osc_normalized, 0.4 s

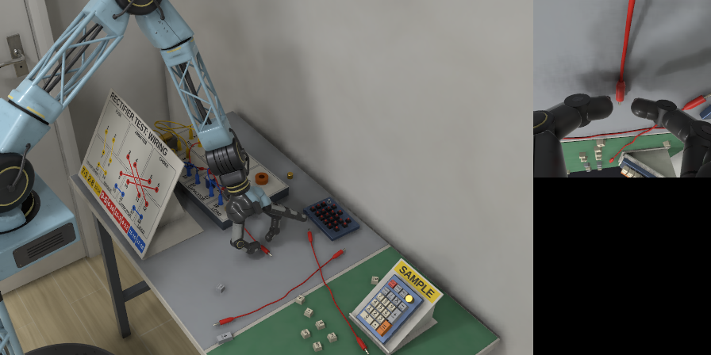R 613 -239 27, 13 -39 -91, 99 -1 15, 19, tips 0 -22 158, 30 125 157, 0 20 160, -30 125 157. Base. Camera -204 -1207 1358, 49 58 -65, 76 -64 1

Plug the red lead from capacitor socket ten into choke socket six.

[0.007, -0.008, -0.062, -0.131, 0.006, -0.029, 0.74, 0.000, 0.000, 0.000, 0.000, 0.000, 0.000, 0.000, 0.000, 0.000, 0.000, 0.000, 0.000, 0.000, 0.000, 0.000]
